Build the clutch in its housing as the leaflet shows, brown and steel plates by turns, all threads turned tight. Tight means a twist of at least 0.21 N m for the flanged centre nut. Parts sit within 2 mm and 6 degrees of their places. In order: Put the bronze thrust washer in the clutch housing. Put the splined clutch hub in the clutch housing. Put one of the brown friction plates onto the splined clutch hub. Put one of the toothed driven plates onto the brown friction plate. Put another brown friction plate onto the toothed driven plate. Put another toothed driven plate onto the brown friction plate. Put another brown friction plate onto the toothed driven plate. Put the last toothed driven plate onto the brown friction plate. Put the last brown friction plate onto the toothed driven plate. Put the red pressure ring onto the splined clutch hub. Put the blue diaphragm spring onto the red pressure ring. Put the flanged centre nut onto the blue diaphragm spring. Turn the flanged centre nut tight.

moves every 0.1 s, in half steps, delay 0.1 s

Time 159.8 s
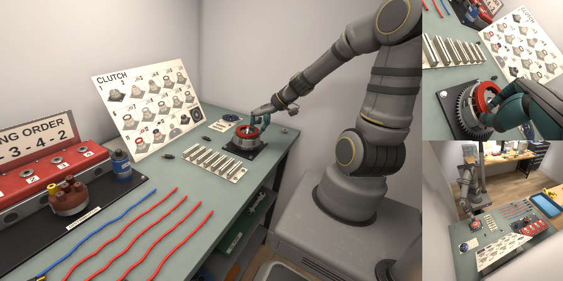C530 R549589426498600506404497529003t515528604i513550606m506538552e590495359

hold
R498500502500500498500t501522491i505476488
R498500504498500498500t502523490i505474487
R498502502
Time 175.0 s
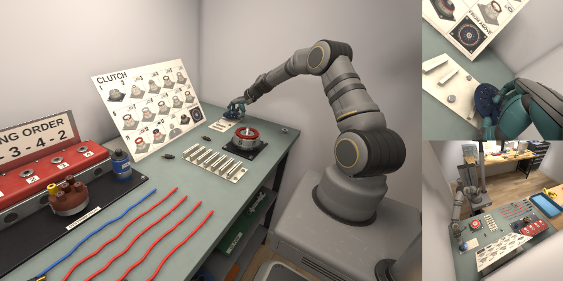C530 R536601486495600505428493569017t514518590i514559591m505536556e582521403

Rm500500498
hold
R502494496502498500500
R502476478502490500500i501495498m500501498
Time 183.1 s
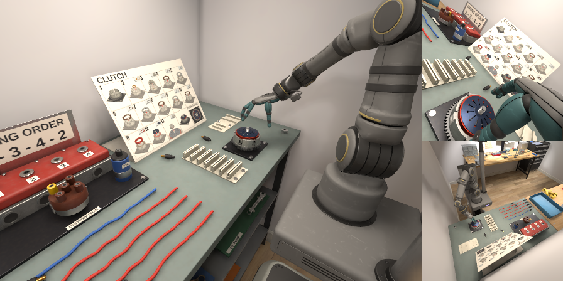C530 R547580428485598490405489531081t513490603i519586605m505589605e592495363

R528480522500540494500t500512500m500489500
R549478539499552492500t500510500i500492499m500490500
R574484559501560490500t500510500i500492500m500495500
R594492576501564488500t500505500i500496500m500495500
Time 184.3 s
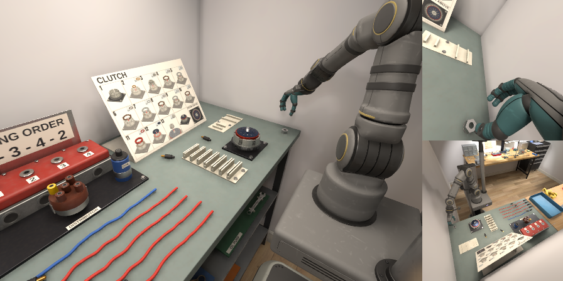C530 R586582459497600499475500597041t513513604i520566605m505566605e595496367

R505516508502520496500
hold
hold
hold
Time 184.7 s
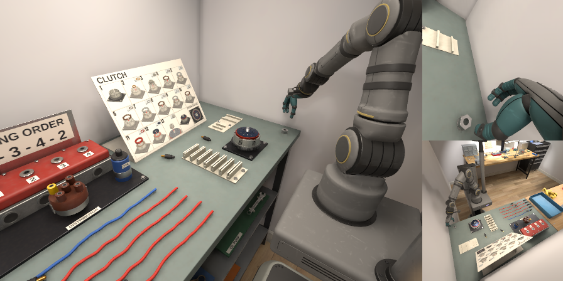C530 R588585462500600500491500600044t513511604i520568605m505567605e594497369

hold
R500528500t500502500i500499500
R500556502t500506500i500497500m500497500
R502576502498502498500t500502500i500498500m500498500
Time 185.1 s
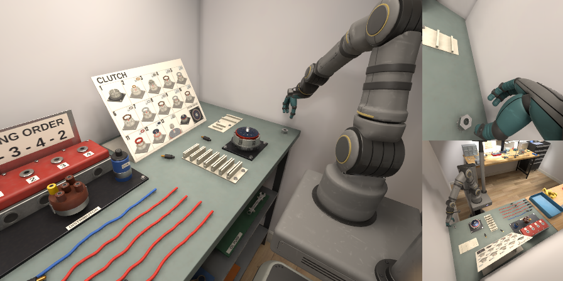C530 R588586461500600500491500600044t513511604i520568605m505567605e594497370

R500576502t500502500
R500562500t500506499i500496500m500497499
R500544500t500499500i500499500m500499500
R498532500t500499500
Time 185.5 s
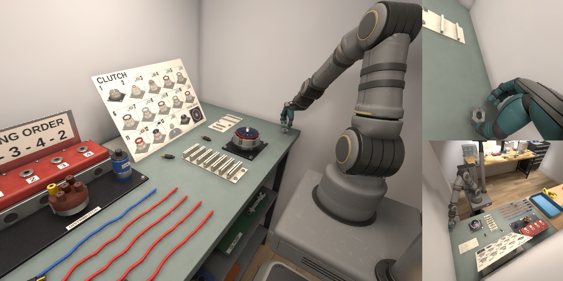C530 R589600462501600499492501600037t513515604i520565605m505565605e595500378

R500526500
R500518500
hold
hold
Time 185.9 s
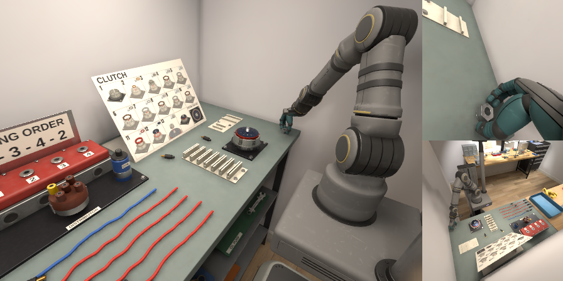C530 R589605462501600499492501600037t513515604i520565605m505565605e596502381

hold
Rt500502500i500498500m500497500
Rt500508500i500492500m500492500
Rt500502500i500498500m500499500
Rt501510499i499496500m500496499
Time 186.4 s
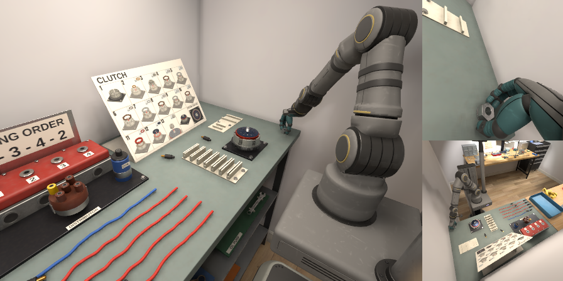C530 R589605462501600499492501600029t513519604i520561605m505560605e596502381

Rt500502500i500497500m500496500
Rt500503500i500496500
Rt500497500i500495500m500501500
Rt500505499i500498499m500498499
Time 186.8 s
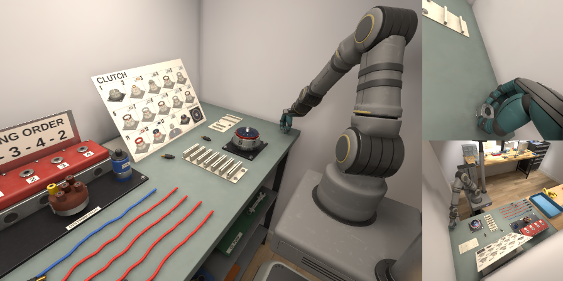C530 R589605462501600500492501600024t513521604i520558605m505558605e596502381

Rt501516496i499495499m500494498
Rt503526491i499491497m500488496
R498496500t503525491i498489497
R498478502i498487496m499487495
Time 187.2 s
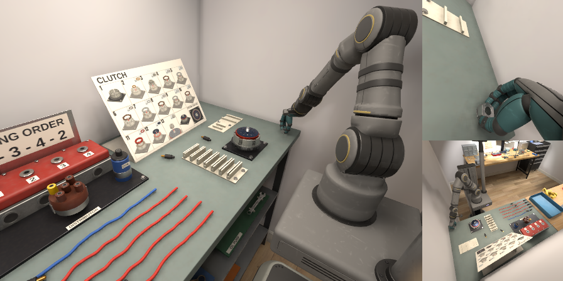C530 R589605462501600499492501600021t513524604i520557605m506557605e596502381

R498462502
R498464502
R500480500t502522492
Rt502521493i499488497m500489496
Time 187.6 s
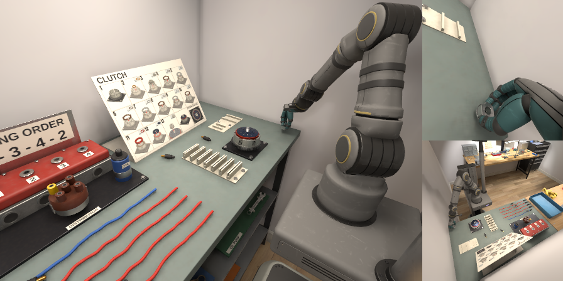C530 R589600462501600500492500600020t513524604i520557605m505556605e595500378

Rt502520493m500490496
Ri499489497
R496496498t502518494i498490497m500491497
R479476489500504500500t502516495m500493498
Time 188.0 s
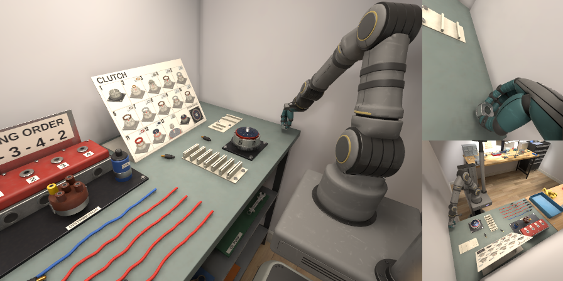C530 R589599462501600499492501600019t513525604i521557605m504555604e595500378

R456454477500508500500t501510497i498493498m501496499
R429440459502510502500t501509497e457476429
R412440442500512502500t501509498m501497499e476478417
R399444433500512500500
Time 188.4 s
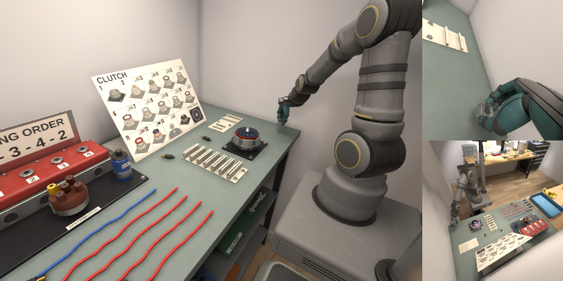C530 R582593458500600500495500600020t513524604i520557605m505555605e589497371

R391448430500510500500t501512497m500496498
R387454430500510500500t501515496i499492498m500495498
R387458428500510500500t502516495i499491498m500494498
R386468426500512500500t502517494
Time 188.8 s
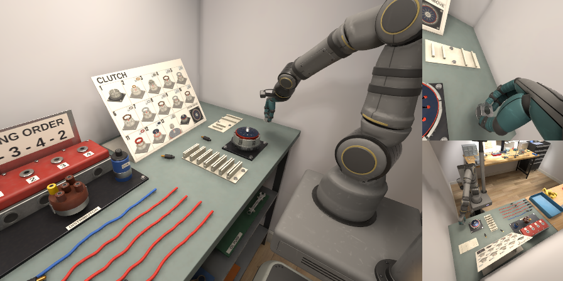C530 R561583444500600500503500600019t513524604i520557605m505555605e590495357

R391480428500512500500
R412502444500512500500t502515495
R439524462498510500500t502514496i498490497
R467526482
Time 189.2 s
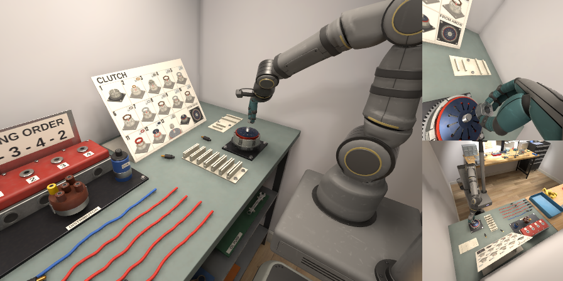C530 R543580432501600501510499599019t513525604i520558606m505555605e590495354

Rt501511497i499492498m500495498
R496502498t501508498i499494499m500497499
hold
hold
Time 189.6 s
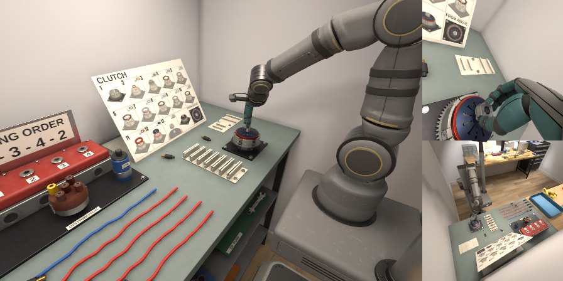C530 R540583430500600500512500599020t513524604i520557606m505555605e587495356

R506500500i499494498
R510502499
hold
R504500500
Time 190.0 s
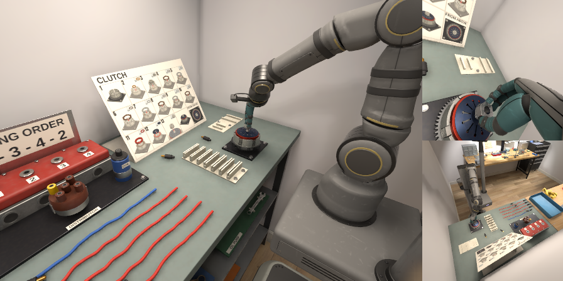C530 R541583430500600500512500599020t513524604i520557605m505555605e588495356

hold
Rt502510497i499493498
hold
hold
R500500502t502511497m500496498
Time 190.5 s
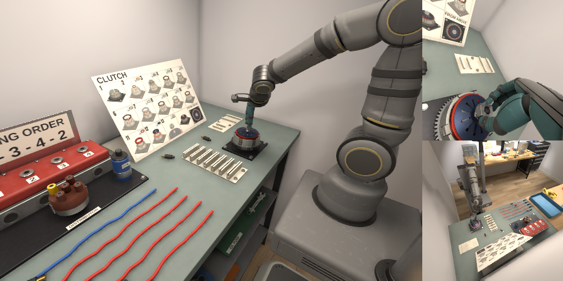C530 R542583429500600500512500599020t513524604i520557605m505555605e588495355

R500502502
R500504502i498492498
R500506502t501512496
R500508502t501513496
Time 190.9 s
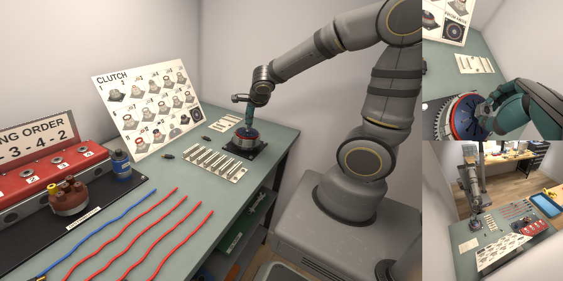C530 R542583430500600500512500599020t514524604i520557605m505555604e588495356

R500508500m500496499
R500506500t501513496i499491498m500495498
hold
hold
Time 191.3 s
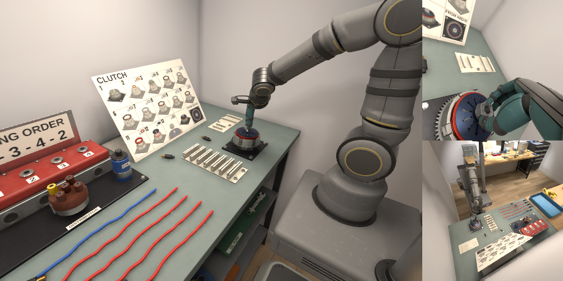C530 R542585429500600500512500599019t513524604i520557605m505555605e587495356

hold
R500502502
R500504502
R500506502
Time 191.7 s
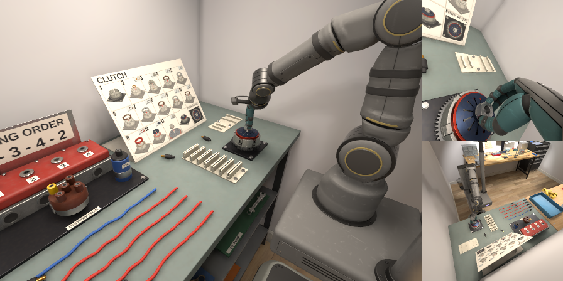C530 R542585430500600500512500599019t513524604i520557605m505555604e587495356

R500506502
Ri499492498m500497499
Rt501515495i499491497m500496499
Rt501517495i499490497m500495499
Rt502519494i498489497m500494498
hold
R498502500500508500500t502518494i498490497m500495498
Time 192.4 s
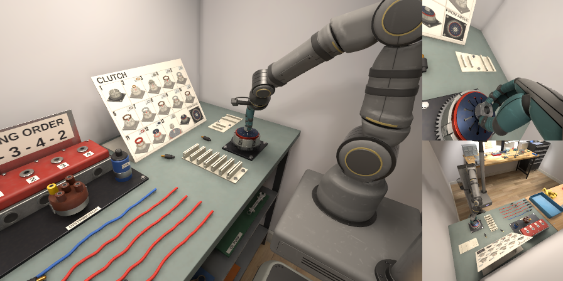C530 R542586430500600500512500599019t513524604i520556605m505554604e587495357

R498502500500540500500t501517494m500496498
R498502500500576500500
R498502500500600500500
R498502500500610500500
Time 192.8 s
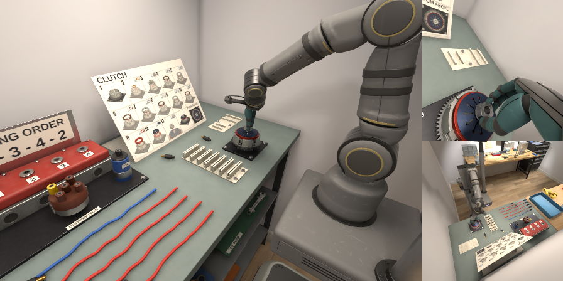C530 R542586429500600500532500595019t512524604i520556605m505554604e583496359

R498502500500612500500
R498502500500606500500t503513496i499493498m500496499
R498502500500574500500t501504499i500498500m500499500
Rt500499500i500501500m500501500
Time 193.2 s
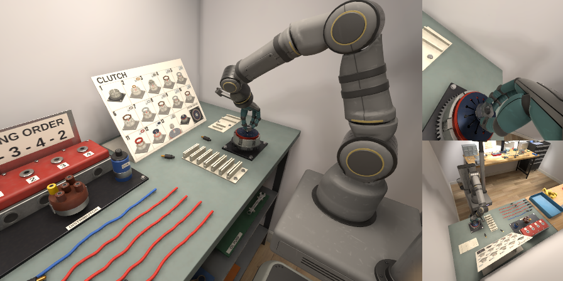C530 R541586429500600500584500554019t511524604i520556605m505554604e571500367

Rt501499500i500501500m500501500
Rt501498500i500502500m500502500
Rt501498500i500502500m500503500
Rt501494500i500505500m500505500
Rm500505500
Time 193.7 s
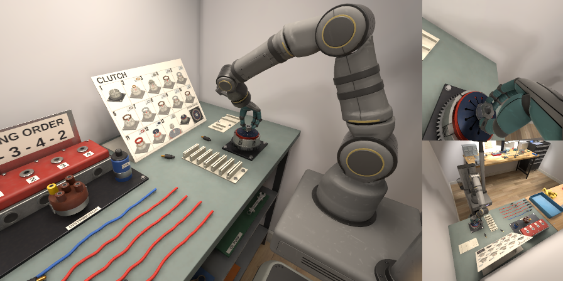C530 R541586429500600500592500539024t511521604i520559605m506557604e569502370

Rt501495501m500504501
Rm500503501
hold
hold
R507500514
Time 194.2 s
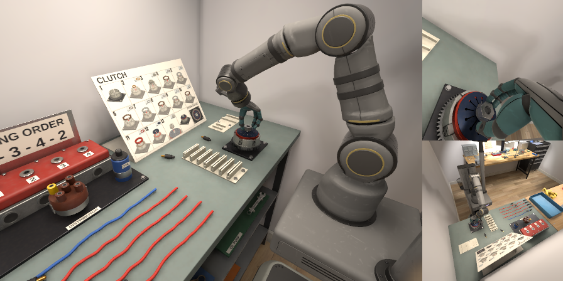C530 R541586429500600500592500540035t512515605i520563605m506563605e569502370

R512502527
R514502531
R512500525
R513500519t501504499
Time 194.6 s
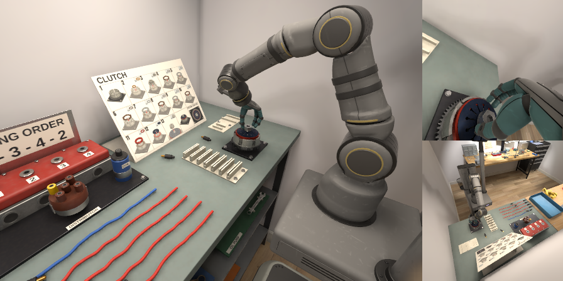C530 R542586433500600500592500540038t513512605i520563605m506563605e568502371

R515500515
R517500511t500506499
R521500507
R522500500t498508499
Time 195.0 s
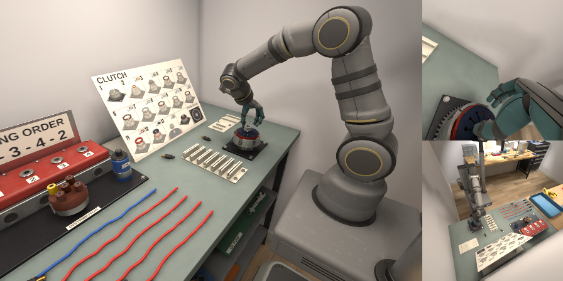C530 R544586435500600500592500540039t515511605i520563605m506563605e569502372

R522500496t496509499
R521500490t494510499
R519500485t491508499
R513500479t490504499
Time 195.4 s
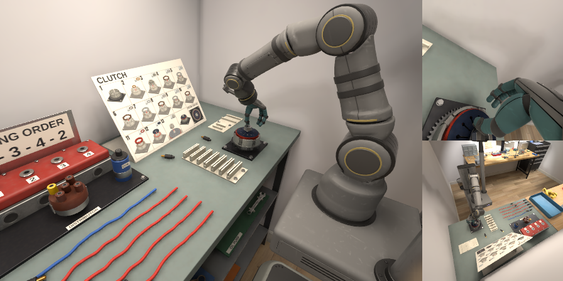C530 R548586435500600500592500539031t519519604i520563605m506563605e570502371

R504502478t490499500
R498502478t491495501
R493502480t493492501
R489502483t496490502
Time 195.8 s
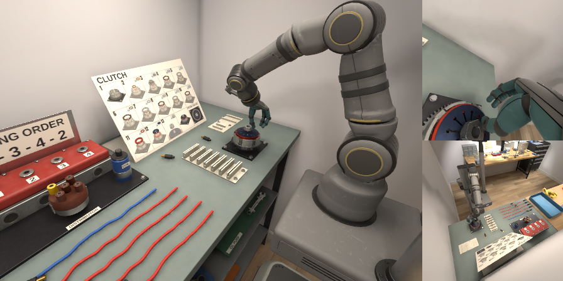C530 R549586432500600500592500539025t509525603i520563605m506563605e572500369

R485502485t499489502
R481502489t502488502
R477502494t504488501
R478502500t506490501
